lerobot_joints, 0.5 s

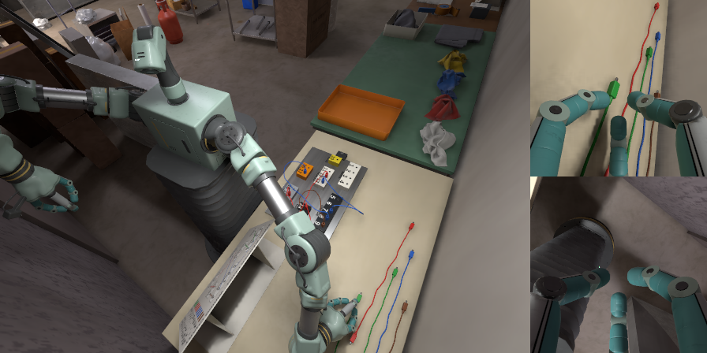R joints 126 30 -104 105 -93 106 -54, 436 -119 401, 0 0 -100, 0 -100 0, 23, tips 0 -19 146, 17 9 147, -17 10 147. L joints 66 63 -119 54 -139 118 113, 207 701 45, -80 34 -50, -46 20 87, 22, tips 0 19 147, 17 -10 147, -16 -10 147. Torso joints 439. Base. Camera 408 598 947, -47 -37 -80, -51 85 -10
{"right_j1.pos": 126.2, "right_j2.pos": 30.1, "right_j3.pos": -103.9, "right_j4.pos": 104.5, "right_j5.pos": -92.6, "right_j6.pos": 106.2, "right_j7.pos": -53.5, "right_grip.pos": 16, "right_thumb_x.pos": 0.0, "right_thumb_y.pos": -18.9, "right_thumb_z.pos": 146.3, "right_index_x.pos": 16.9, "right_index_y.pos": 9.4, "right_index_z.pos": 146.6, "right_middle_x.pos": -16.9, "right_middle_y.pos": 10.0, "right_middle_z.pos": 146.8, "left_j1.pos": 66.2, "left_j2.pos": 63.3, "left_j3.pos": -118.7, "left_j4.pos": 53.9, "left_j5.pos": -138.9, "left_j6.pos": 117.6, "left_j7.pos": 113.3, "left_grip.pos": 16, "left_thumb_x.pos": 0.0, "left_thumb_y.pos": 18.9, "left_thumb_z.pos": 147.0, "left_index_x.pos": 16.6, "left_index_y.pos": -9.7, "left_index_z.pos": 146.8, "left_middle_x.pos": -16.5, "left_middle_y.pos": -9.6, "left_middle_z.pos": 146.5, "t1.pos": 439.2, "forward.pos": 0.0, "left.pos": 0.0, "turn_left.pos": 0.0}

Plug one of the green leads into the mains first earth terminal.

{"right_j1.pos": 126.3, "right_j2.pos": 30.1, "right_j3.pos": -103.9, "right_j4.pos": 104.6, "right_j5.pos": -92.6, "right_j6.pos": 106.2, "right_j7.pos": -53.5, "right_grip.pos": 16, "right_thumb_x.pos": 0.0, "right_thumb_y.pos": -19.0, "right_thumb_z.pos": 146.3, "right_index_x.pos": 17.0, "right_index_y.pos": 9.4, "right_index_z.pos": 146.5, "right_middle_x.pos": -16.6, "right_middle_y.pos": 9.8, "right_middle_z.pos": 146.7, "left_j1.pos": 60.4, "left_j2.pos": 66.2, "left_j3.pos": -115.3, "left_j4.pos": 53.9, "left_j5.pos": -136.2, "left_j6.pos": 110.2, "left_j7.pos": 116.6, "left_grip.pos": 16, "left_thumb_x.pos": 0.0, "left_thumb_y.pos": 18.5, "left_thumb_z.pos": 147.0, "left_index_x.pos": 16.4, "left_index_y.pos": -9.7, "left_index_z.pos": 146.8, "left_middle_x.pos": -16.3, "left_middle_y.pos": -9.6, "left_middle_z.pos": 146.6, "t1.pos": 439.2, "forward.pos": -0.1, "left.pos": 0.0, "turn_left.pos": 0.0}
